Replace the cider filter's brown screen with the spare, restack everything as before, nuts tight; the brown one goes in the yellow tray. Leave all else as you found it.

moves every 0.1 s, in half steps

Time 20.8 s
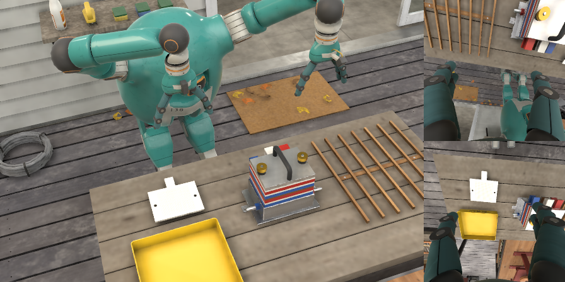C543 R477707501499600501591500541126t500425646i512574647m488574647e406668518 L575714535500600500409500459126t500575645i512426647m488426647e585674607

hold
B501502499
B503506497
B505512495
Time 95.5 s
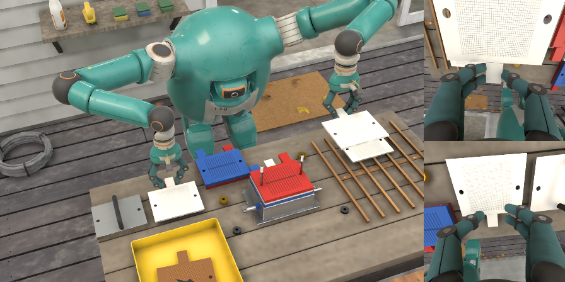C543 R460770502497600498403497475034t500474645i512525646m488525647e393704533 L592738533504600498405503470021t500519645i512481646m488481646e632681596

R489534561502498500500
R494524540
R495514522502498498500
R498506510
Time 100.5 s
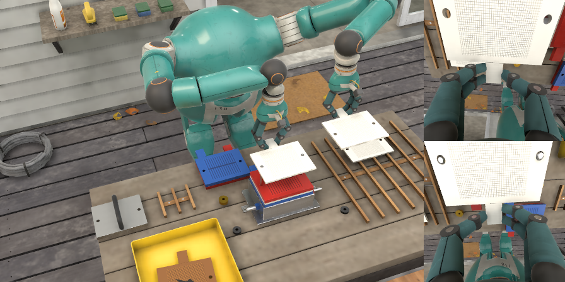C543 R537746512498600493405496470021t500480644i512519646m488518646e464697508 L592738533504600498405503470021t500519645i512481646m488481646e632680596

R500544502
R500550500
R500554500
R500552500t500524490i500479492m500480492
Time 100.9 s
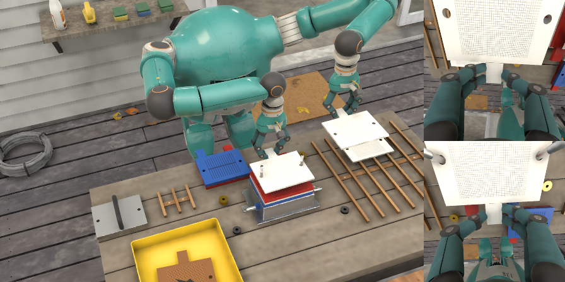C543 R537757512498600494405496470021t500480644i512519646m488518646e463703507 L592738532504600498405503470021t500519645i512481646m488481646e632680596

R500540500t500508497i500492498m500493498
R500524500t500499500i500501500m500501500
Rt500498500i500502500m500502500
R500502502t500498500i500503500m500503500
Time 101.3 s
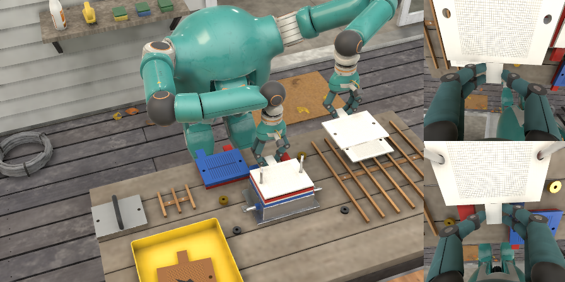C543 R537763512498600493405496470026t500477645i512520646m488520646e463706506 L592738533504600498405503470021t500519645i512481646m488481646e632680596

hold
hold
R500496498i500502500m500502500
R500492498t500499500i500502500m500502500
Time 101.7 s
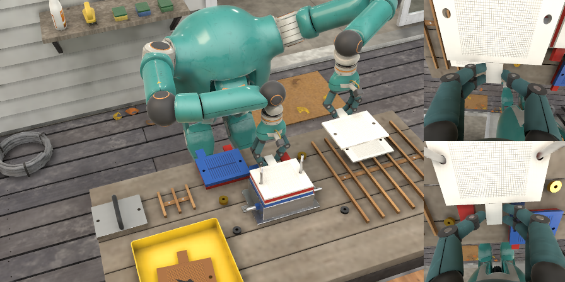C543 R537763512498600493405496470029t500476645i512522646m488522646e463706506 L592738532504600498405503470021t500519645i512481646m488481646e632680596

R500484500t500498501i500502500m500502501
R500478502
R498474502i500501500m500501500
R494474501500504500500t500496500i500504500m500504500
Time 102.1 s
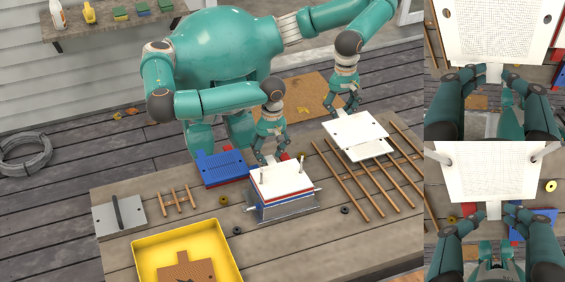C543 R537758512498600493405496470033t500475645i512524647m488524647e463704507 L592738533504600498405503470021t500519645i512481646m488481646e632680596

R483480504500516500500t500487500i500513500m500513500e484480501
R470488508500528498500t500480500i500520500m500521500
R459494512503536497500t500475500i500526500m500526500
R454496513503538497500t500474500i500528500m500527500
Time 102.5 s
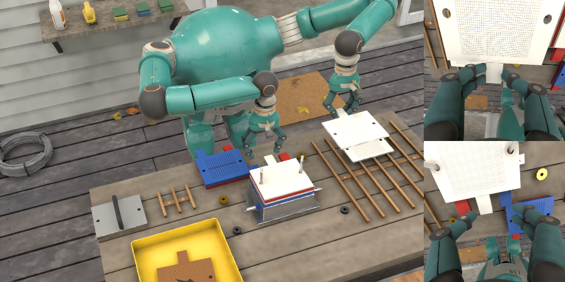C543 R531755514498600494401498488070t500456646i512543647m488543647e457701507 L592738533504600498405503470021t500519645i512481646m488481646e632680596

R452500512500540498500t500472500i500524500m500527500
R452500512500542498500t500481500i500518500m500522499
R454498513502540498500t500489500i500514499
R454498513502540498500t500494499
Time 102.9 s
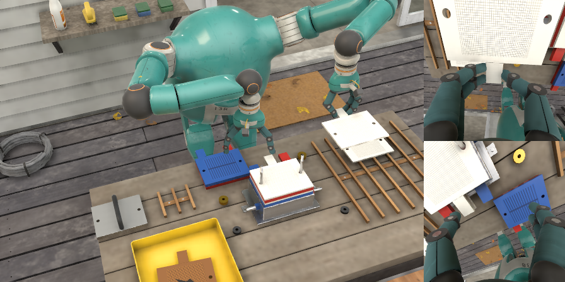C543 R520755516499600495402499519124t500429646i512569647m488572647e447700507 L592738532504600498405503470021t500519645i512481646m488481646e632680596

R454498513502540498500
R452498512503540497500e450486512
R454500513502540498500t500499500
R456504513502542498500
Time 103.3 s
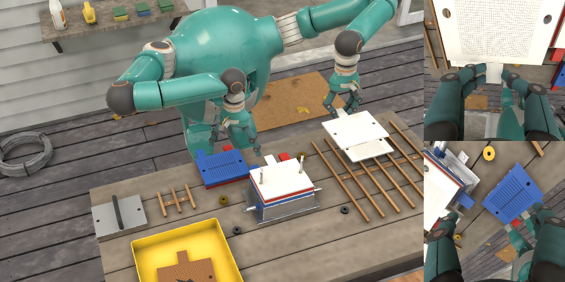C543 R510754519499600497412501548126t500425645i512574646m488573646e436698509 L592738532504600498405503470021t500519645i512481646m488481646e632680596

R463514512502542498500
R469522512502540498500
R477530511502540498500
R481538510502540498500
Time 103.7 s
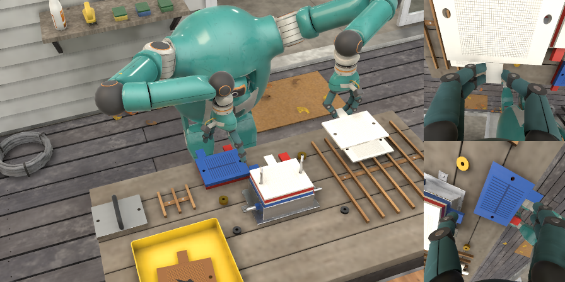C543 R503759522500600498432501573126t500425645i512574646m488573646e429699511 L592739533504600498405503470021t500519645i512481646m488481646e632680596

R488542510502538498500
R490540506502536500500
R493538505500532500500
R495536505500530498500e496512499
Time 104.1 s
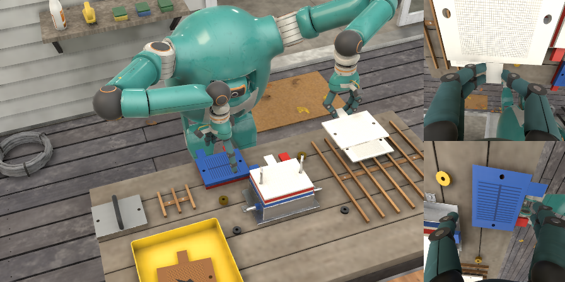C543 R500768523500600499455501589126t500425646i512574646m488573646e427703511 L592738532504600498405503470021t500519645i512481646m488481646e632680596

R497530503502526498500e498506500
R498522502502520500500
R498516500500512500500
R498510500500508500500
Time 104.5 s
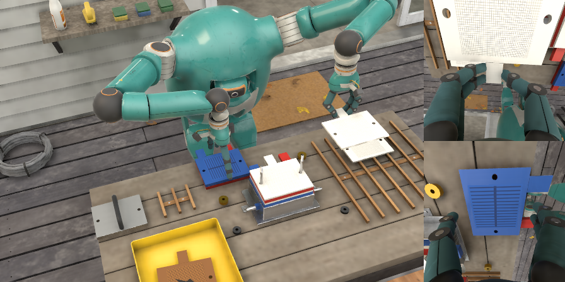C543 R500773524500600500469500595126t500425646i512574646m488573646e427705510 L592738532504600498405503470021t500519645i512481646m488481646e632680596

hold
hold
R500516502t500501500i500499500m500499500
R500530502t500505502i500496502m500496502
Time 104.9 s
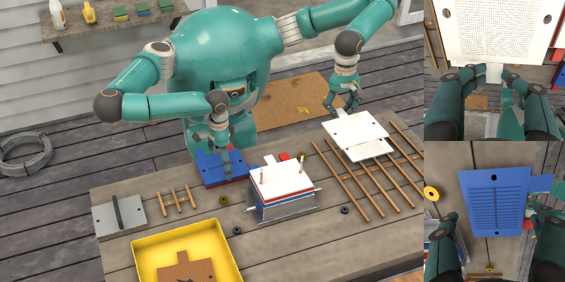C543 R500775524500600500471500596126t500426646i512573646m488573646e427706510 L592738533504600498405503470021t500519645i512481646m488481646e632680596

R500532502t500501500i500499500m500499500
R500524500t500506502i500495502m500495502
R500514500t500501499i500498499m500498499
Rt500509499i500490499m500490499
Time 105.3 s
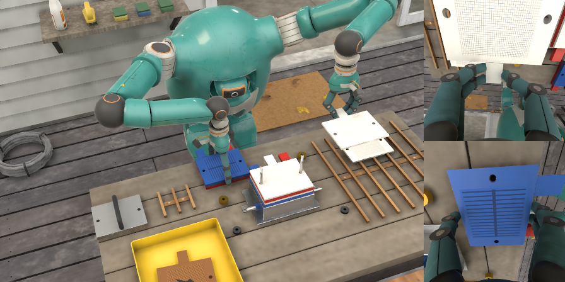C543 R500781524500600500471500596122t500431647i512569648m488569648e427709509 L592738532504600498405503470021t500519645i512481646m488481646e632680596

Rt500508499i500491499m500491499
Rt500510503i500494503m500494503
Rt500526505i500484505m500483505
Rt500540504i500471505m500471505
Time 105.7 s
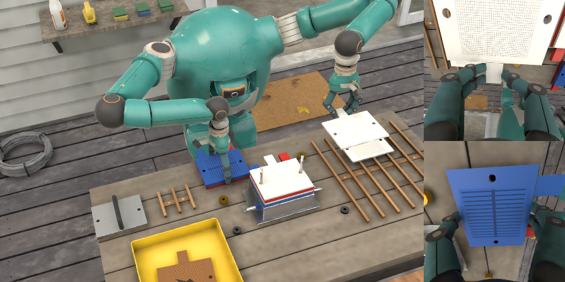C543 R500781524500600500471500596115t500434647i512567648m488566648e427709509 L592738532504600498405503470021t500519645i512481646m488481646e632680596

R500494500i500469504m500469504
R500490500t500541500i500467502m500467502
R500486500
R500486500
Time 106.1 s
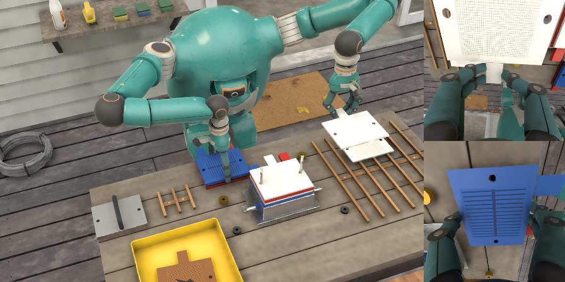C543 R500779524500600500471500596113t500435647i512565648m488565648e427708510 L592739532504600498405503470021t500519645i512481646m488481646e632680596

R500490500
R500494500
hold
hold
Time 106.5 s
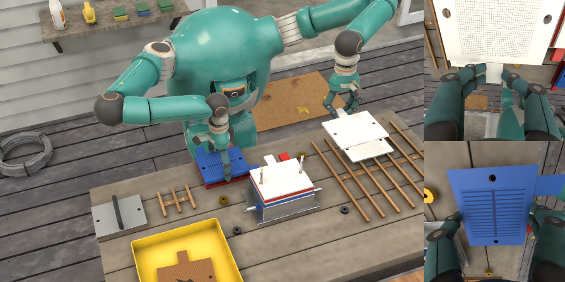C543 R500777524500600500471500596113t500435647i512565648m488565648e427707510 L592738532504600498405503470021t500519645i512481646m488481646e632680596

R500470500498500500500 Li500528486m500526489
R502434500497500497500
R505398497e497444516
R512376490e507436516
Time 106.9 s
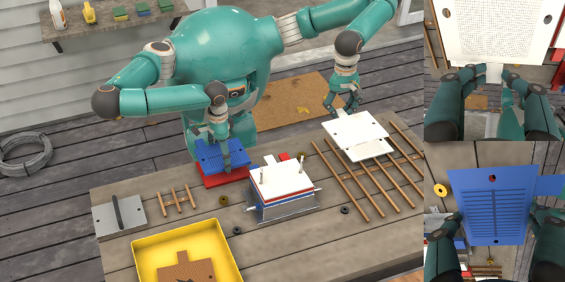C543 R500765524501600498471502596113t500435647i512565648m488565648e426700512 L592739532504600498405503470021t500519645i512481646m488481646e632680596

R525374481e518440512
R537392471e534456503
R564426450
R591458430
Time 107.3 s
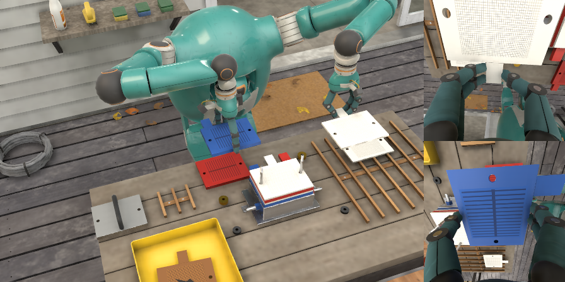C543 R509741517501600499470502596113t500435647i512565648m488565648e434691512 L592738533504600498405503470021t500519645i512481646m488481646e632680596

R608474419 L500500498
R608480419
R596484427
R581486438
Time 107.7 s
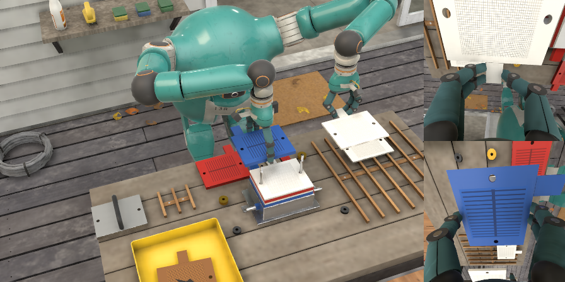C543 R532736500501600499470501595113t500435647i512565648m488565648e458691510 L592738532504600498405503470021t500519645i512481646m488481646e631680595

R557490455
R535496471498500500500
R523512480
R517526485
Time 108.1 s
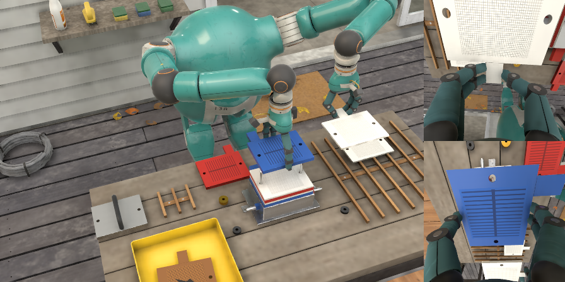C543 R541736493501600499470501595113t500435647i512565648m488565648e469692511 L592738532504600498405503470021t500519645i512481646m488481646e631680595

R510528492
R502520498
R500516500
R500516500
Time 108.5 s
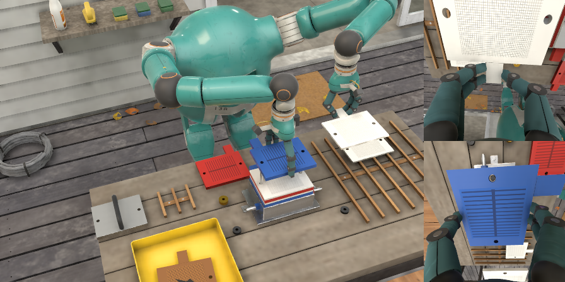C543 R543741492501600498470502595113t500435647i512565648m488565648e470694510 L592738532504600498405503470021t500519645i512481646m488481646e631680595

R500510500
hold
hold
hold
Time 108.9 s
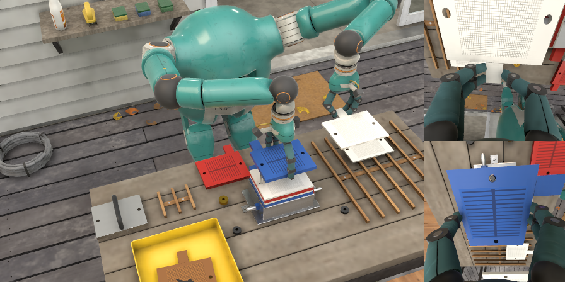C543 R543742492501600498470502595113t500435647i512565648m488565648e469695510 L592738532504600498405503470021t500519645i512481646m488481646e631680595

R500512502
R500528502
R498542502
R500548500
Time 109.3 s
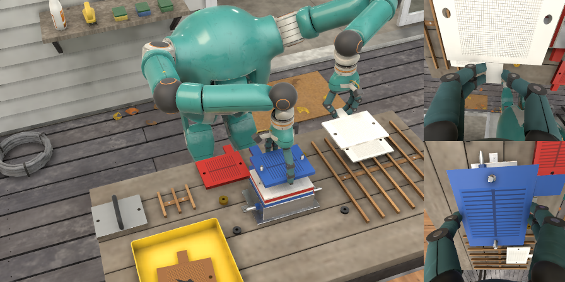C543 R543749492501600498470502596113t500435647i512565648m488565648e469698509 L592738532504600498405503470021t500519645i512481646m488481646e631680595

R500550500
R500548502t500531502i500476503m500476503
R500538500t500510502i500492502m500492502
R500522500t500499500i500501500m500501500
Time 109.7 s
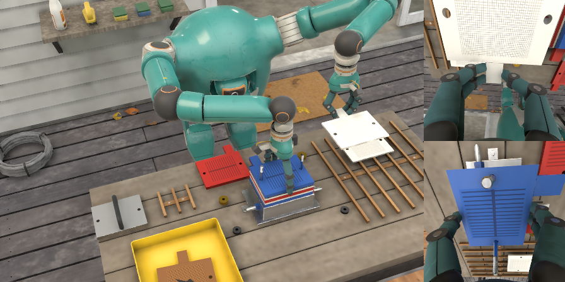C543 R543759492501600499471502596115t500433647i512566648m488566648e468703508 L592738532504600498405503470021t500519645i512481646m488481646e631680595

R500508500t500498500i500502500m500502500
Rt500498500i500503500m500503500
R500504502t500497500i500504500m500504500
Rt500494500i500506500m500505500
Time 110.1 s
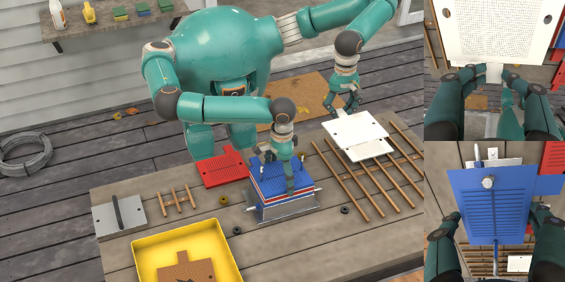C543 R543759492501600499470501596123t500429646i512569648m488570648e468703508 L592738532504600498405503470021t500519645i512481646m488481646e631680595

Rt500495499i500506499m500506499
R500502500i500505499m500505499
R500492500i500504499m500504499 L491500496
R500474502i500504499e502478502 L479498491
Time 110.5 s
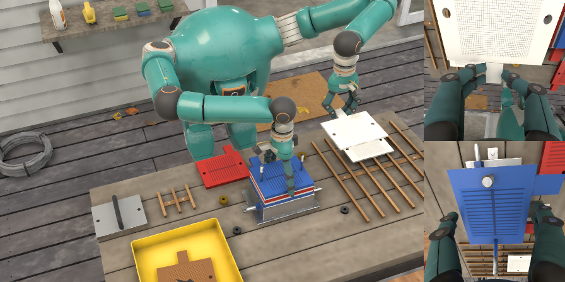C543 R543758492501600499470501595126t500426646i512576647m488576646e468703508 L590739532504600498405503470021t500519645i512481646m488481646e631680595

R498446500i500500499m500499500 L462498486
R498426502i500497500m500497500 L443498478
R490420508 L421498467500500502500e455478441
R476426517 L406496461e443474432
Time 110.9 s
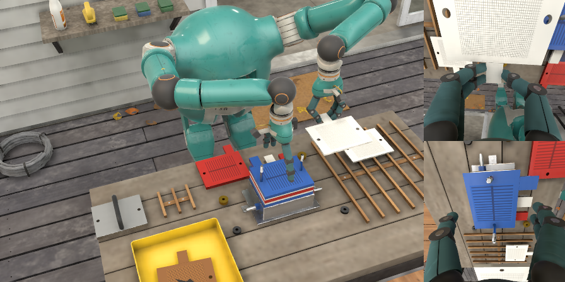C543 R541742493501600498470502596126t500425645i512573647m488573647e468695510 L576738526503600498405502470021t500519645i512481646m488481646e625677585

R448452540 L398496460e434478428
R422480559 L396498459e427484429
R409496570 L396498459500500502500e425490433
R409498572 L402496460e425492439
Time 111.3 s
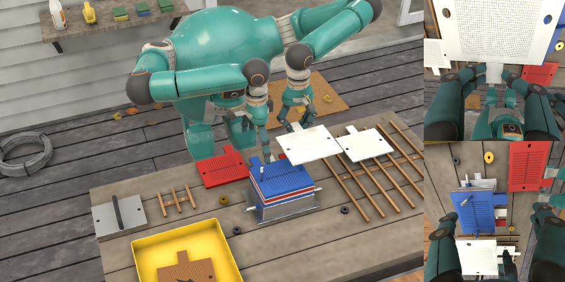C543 R524738506501600498470502595126t500425645i512573646m488573646e451691510 L553737517503600499405502470021t500519645i512481646m488481646e609673570

R413502571 L417498466500500502500e433496451
R418510568 L434500474e444500463
R431536557503500503500 L457500482e462500477
R446562544 L472500488
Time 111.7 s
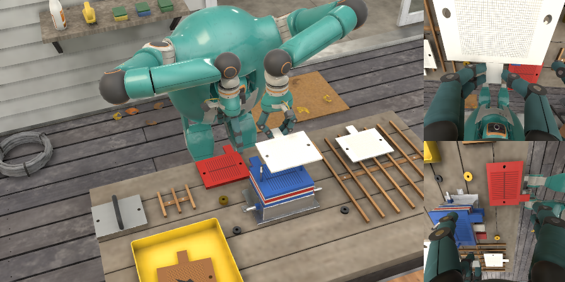C543 R507743520501600498470502596126t500425645i512573646m488573646e434690512 L540737512502600499405502470021t500519645i512481645m488481646e596672561

R463594529 L479514491500500502500
R478614518 L483526492
R485618511502500500500e488548489 L491526494
R488608510 L497520497
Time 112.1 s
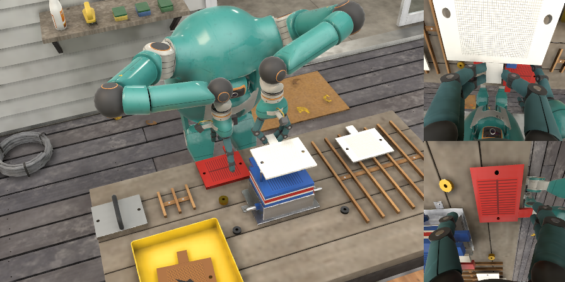C543 R502767523500600500471500596126t500425645i512573646m488573646e428700511 L537742510501600499405501470021t500519645i512481645m488481646e594674558

R492582509 L500520502
R495552505 L500520500
R498526502 L502514500
hold
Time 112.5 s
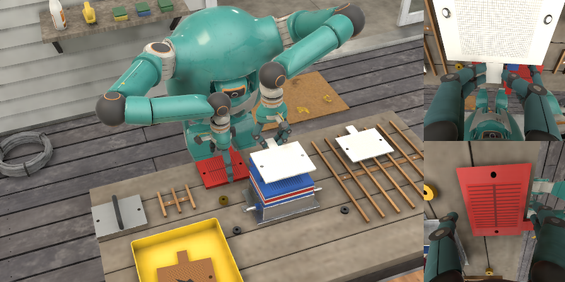C543 R501777524500600500471500596126t500425645i512573646m488573646e428707509 L537746510501600499405501470021t500519645i512481645m488481646e594676558

hold
hold
R500516500502500500500t500503501i500498501m500497501 L500504500
R500532500t500507503i500494502m500494502 L500510500
R500534500t500503501i500497501m500497501 L500514500
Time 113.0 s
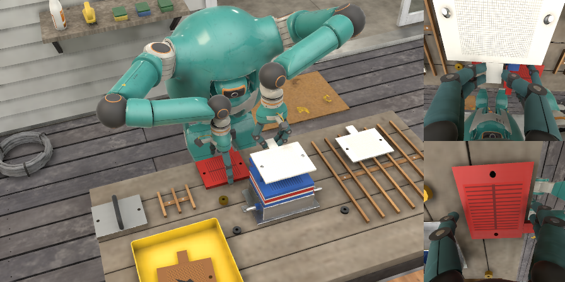C543 R501781524500600501471499596126t500428646i512572647m488571647e429709509 L537747510501600499405501470021t500519645i512481645m488481646e594677557

R500526500t500508502i500493502m500494502 L500516500
R500514500t500503498i500496499m500495499 L500522500
Rt500508498i500491499m500491499 L500526500
R500504500500500500500t500507500i500497500m500497500 L500526500
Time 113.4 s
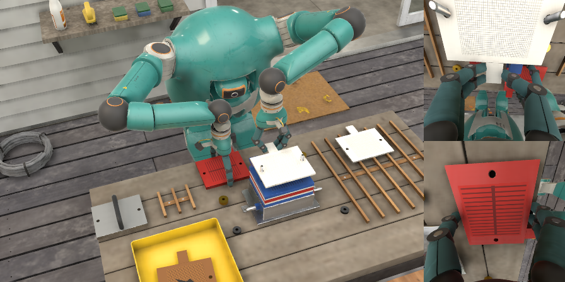C543 R501784525500600501471499596118t500432646i512568647m488567647e429711509 L537751511501600499405501470021t500519645i512481645m488481646e595679556

Rt500515504i500489504m500489504 L498526500e495504495
Rt500530506i500477506m500477506 L498524500
Rt500538503i500468505m500468505 L500520500
R500500500 L500518498
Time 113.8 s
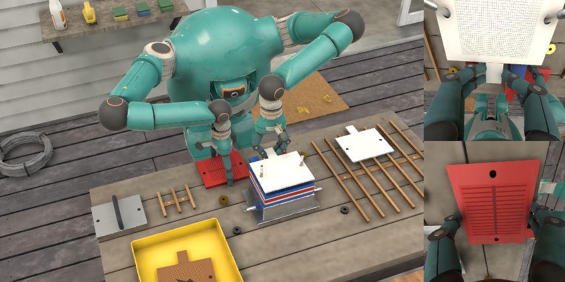C543 R501783524500600501471499596114t500435648i512567648m488566648e429711509 L537756511501600499405501470021t500519645i512481645m488481646e594680555

R500496500t500540499i500467502m500467502 L500514498t500476490i500521491m500519493
R500490500 L500508498t500492497i500508497m500507498
R500486500 L500506500t500501500i500499500m500499500
R500488500i500469502 Lt500502500i500498500m500498500
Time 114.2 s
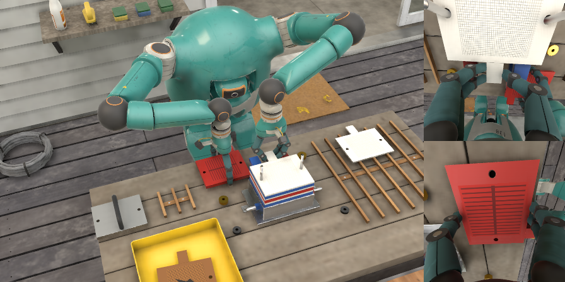C543 R501782524500600501471499596113t500435647i512565648m488565648e429710509 L537759510501600499405501470024t500521646i512480646m488480646e594681555

Lt500502500i500497500m500497500
Lt500502500i500497500m500497500
hold
R500494500 L500496500t500503500i500499500
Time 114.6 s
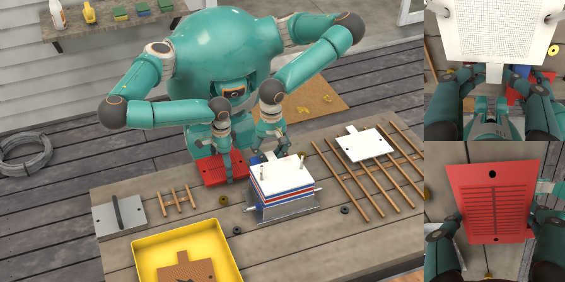C543 R501781524500600501471499596113t500435647i512565648m488565648e429710509 L537759510501600499405501470030t500524646i512476646m488476646e594681555

R500470500498500500500 L500478500m500499500
R502438500497500497500e492460509 L505460505i500499500
R505398497e493440513 L530462533i500499501e502484509
R510370492e501434516 L558476564e563478550
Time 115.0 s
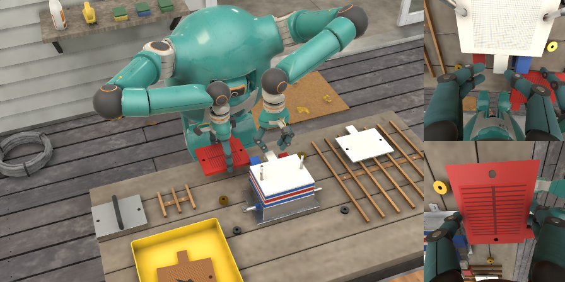C543 R502764524501600499471501596113t500435647i512565648m488565648e427702511 L541752515502600499405502470033t500526646i512476646m488476646e597677558

R519366486e512440513 L580490585502500500500e585484570
R531376478e529448508 L585492590m500499500
R559412455e562466495 L586500592
R588446433 L589504589
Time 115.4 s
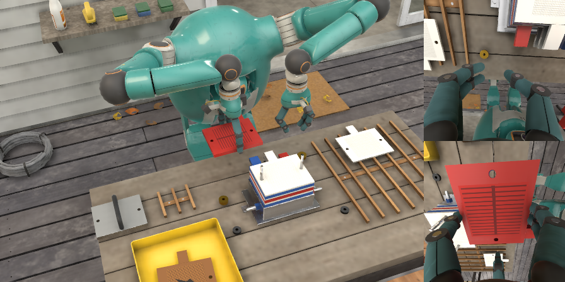C543 R512741516501600499470501595113t500435647i512565648m488565648e434691512 L560751535502600499405501470033t500526646i512475647m488475646e616675575

R606468418 L599516581
R610476415 L608528570
R601482421 L614542561502502498500e569546607
R586486433 L619552556e558554611
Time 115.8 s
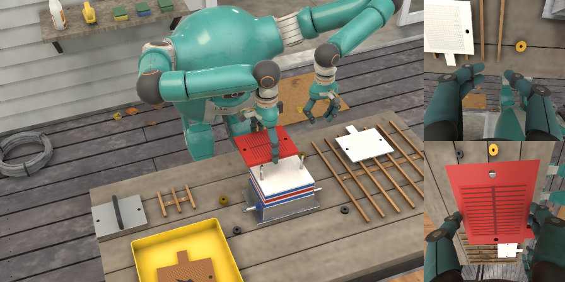C543 R535736499501600500470500595113t500435647i512565648m488565648e458691510 L584758550502600500404502471034t500526646i512475647m488475646e634683598

R560490451 L616554550e546558610
R539498470498500500500 L611556546
R525514479 L594558539
R518526483 L575554531
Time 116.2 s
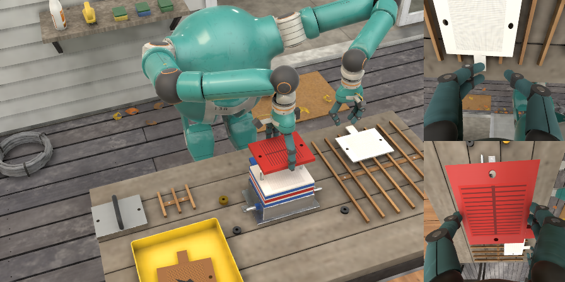C543 R543737493501600499470501595113t500435647i512565648m488565648e470692511 L607771560502600500404502471034t500526646i512475647m488475646e642696621

R508526490 L553542522
R502520498 L530528513
R500518502 L513512505500500498500
R498518500
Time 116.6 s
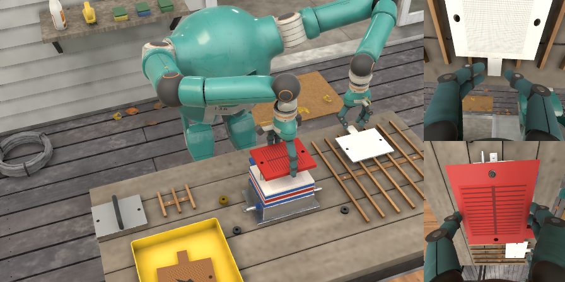C543 R544741492501600499470501595113t500435647i512565648m488565648e471694511 L613776562502600500404502471034t500526646i512475647m488475646e642699627

L500500500
R500502500
hold
hold
R500508502 L498516500
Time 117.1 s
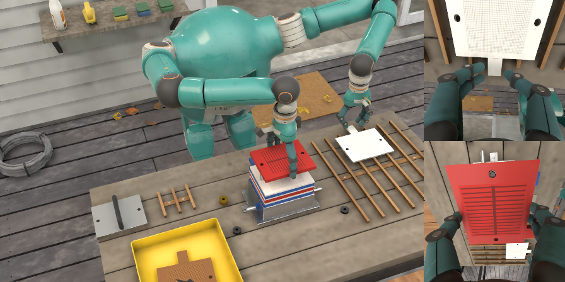C543 R544742492501600499470501595113t500435647i512565648m488565648e471695510 L613777562503600500404503471034t500526646i512475647m488475646e642699627

R500520502 L498530500
R500532500 L500530500
R500536500 L500522500t500495500i500505500m500504500
R500536500 L500512500500498500500
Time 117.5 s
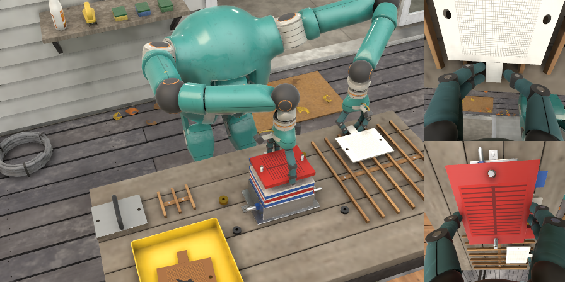C543 R544750492501600499470501595113t500435647i512565648m488565648e470698509 L613782562503600501404503471030t500524646i512477647m488476646e643699625

R500534500t500531502i500477503m500476503 L500504500t500494500i500506500m500504500
R500526500t500510502i500492502m500492502 Lt500495500i500506500m500504500
R500516500t500499500i500501500m500501500 Lt500500499i500500499m500504500
R500506500t500498500i500502500m500502500 Lt500493497i500506498m500504499
